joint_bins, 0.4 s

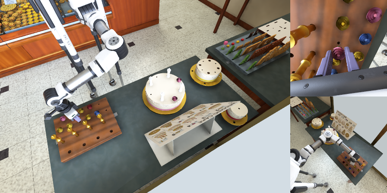R joints 2 88 102 96 94 79 -17, 580 -398 89, 1 2 -100, -99 -14 -1, 29. Torso joints 687. Base. Camera 1110 -323 825, -42 35 -84, 68 73 -3

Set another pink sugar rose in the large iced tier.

89 148 110 162 110 140 135 61 128 128 128 128
